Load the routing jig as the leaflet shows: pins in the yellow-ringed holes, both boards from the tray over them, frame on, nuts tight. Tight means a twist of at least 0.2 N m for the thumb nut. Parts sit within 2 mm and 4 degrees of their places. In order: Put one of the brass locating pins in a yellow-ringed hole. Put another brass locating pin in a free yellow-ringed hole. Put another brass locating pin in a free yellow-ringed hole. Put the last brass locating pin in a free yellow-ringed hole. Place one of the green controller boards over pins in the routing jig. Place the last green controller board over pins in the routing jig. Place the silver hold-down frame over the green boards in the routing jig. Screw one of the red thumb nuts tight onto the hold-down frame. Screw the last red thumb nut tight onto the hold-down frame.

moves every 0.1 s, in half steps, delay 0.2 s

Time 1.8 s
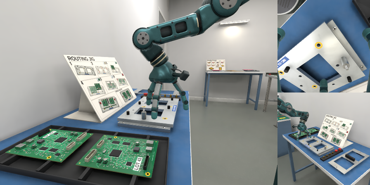C511 R520539376500600500400500495148t500416653i573542653m427542653e564456377

hold
R500494500e500494500
R500482500e500482500
R500472500e500470500
R500472500e500470500
R502482501e500482500
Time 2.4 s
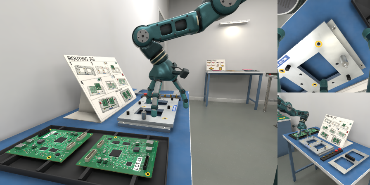C511 R520535376500600500400500495148t500416653i573542653m427542653e563453377

hold
hold
hold
hold
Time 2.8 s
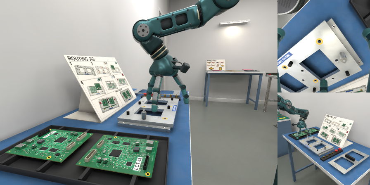C511 R520533376500600500400500495148t500416653i573542653m427542653e564450377

R493494500499490502500t500504500i496498500m504498500
R486490503501478503500t500510500i492495500m508495500
R482484510501462503500t500512500i490494500m510494500
R481480516500452500500t500510500i491495500m509495500
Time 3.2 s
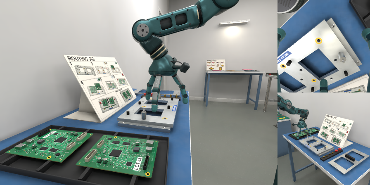C511 R519533376499600500400499490146t500418653i570541653m430541653e563450376

R482480522500442500500t500507500i491495500m509495500
R488482523501438498500t500505500i491495500m509495500
R496488526501436498500t500505500i491495500m509495500
R500488526503434499500t500506500i491495500m509495500
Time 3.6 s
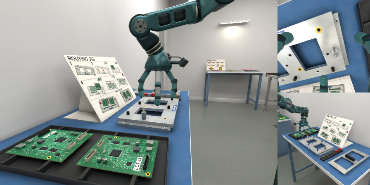C511 R515529381499600499413499451116t500432653i557533653m443533653e563449375

R518494532503436499500t500507500i490495500m510495500
R533496537502440501500t500508500i490494500m510494500
R559500546500448500500t500508500i490494500m510494500
R580500554500458500500t500508500i490494500m510494500
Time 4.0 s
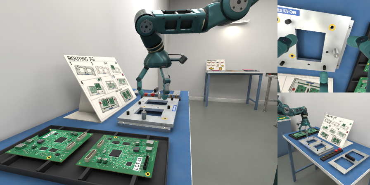C511 R518527387500600500444500417093t500440653i546526653m454526653e574463376

R600500562500472500500t500508500i490494500m510494500
R610500566500482500500t500508500i489494500m511494500
R612502569500488500500t500511500i489494500m511494500
R610502570501486498500t500512500i489493500m511493500
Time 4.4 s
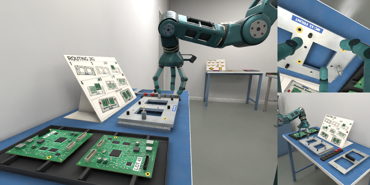C511 R537526399499600500464499407068t500450653i534519653m466519653e596479380

R597502572501472498500t500513500i489493500m511493500
R583502568501456498500t500513499i493496499m507496499
R565510562500452500500t500513499i494497499m506497499
R553518551503456499500t500513500
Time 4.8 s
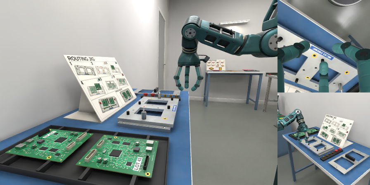C511 R557527414500600499483499401039t500466653i521512653m479512653e616486382

R536528537503468499500t500502499i495497498m505497498
R522532521502480501500t500511495i482490491m518490491
R510524511500492500500t500504500i500500501m500500501
Rt500510497i492495496m508495496
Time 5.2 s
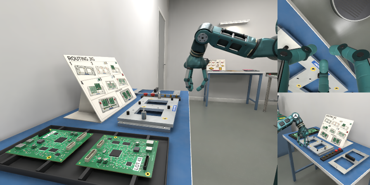C511 R565532422500600500507500400020t500477651i514508650m486508650e627488381

Rt500495503i509505505m491505505
Rt500498502
hold
Ri503502501m497502501 B504500493
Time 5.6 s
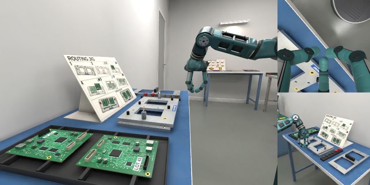C511 R566533423500600500508500400015t500481651i513507650m487507650e627488381

B512500480
B521499464
B529499449
R493504503 B536498438
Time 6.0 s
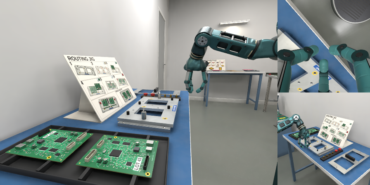C511 R565532427500600500503500400024t500480653i518510653m482510653e623488382

B541497430
B543497425
B543497426
B542497429
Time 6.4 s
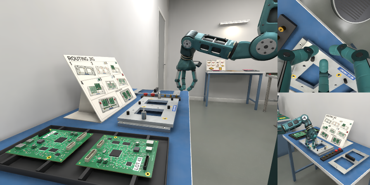C511 R559533445500600500483500401024t500480653i518510653m482510653e608488389

B539498434
B533498444
B525499457
B517499472
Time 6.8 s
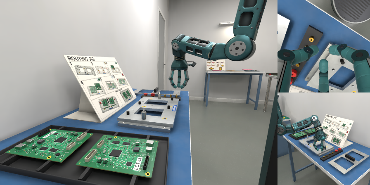C511 R557533463500600500465500406024t500480653i518510653m482510653e595488399

R505498496 B508500487
R503498495
hold
R501498498
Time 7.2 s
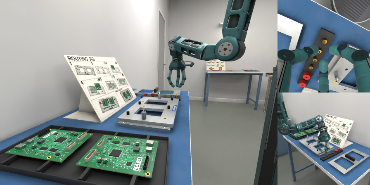C511 R557533468500600500460500408024t500480653i518510653m482510653e592488402

hold
hold
hold
hold
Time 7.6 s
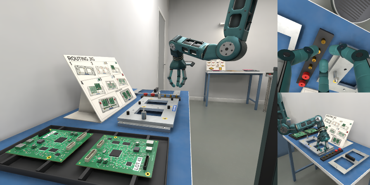C511 R557533467500600500460500408024t500480653i518510653m482510653e592488402

hold
R501518498
R500538500
R498558499
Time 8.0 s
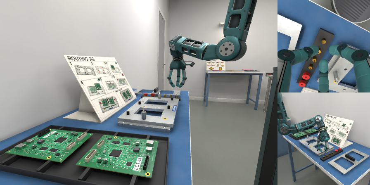C511 R557534467500600500460500408024t500480653i518510653m482510653e592488401

R500564500500498500500
R501558498
R501540498502500501500
R500520500
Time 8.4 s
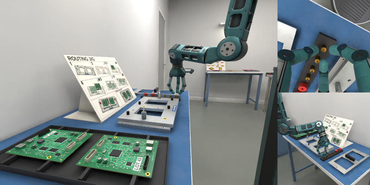C511 R557546467500600499461500408024t500480653i518510653m482510653e592488401

R500508500
hold
hold
Rt500503500i497498500m503498500
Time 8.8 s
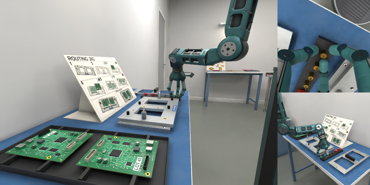C511 R557549467500600500461500408024t500480653i518510653m482510653e593488400

Rt500505500i495497500m505497500
Rt500505500
Rt500505500i495497500m505497500
Rt500503499i496498498m504498498
Rt500502500i498499500m502499500
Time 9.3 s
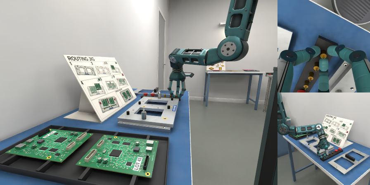C511 R557549467500600500461500408015t500484653i514508653m486508653e593488400

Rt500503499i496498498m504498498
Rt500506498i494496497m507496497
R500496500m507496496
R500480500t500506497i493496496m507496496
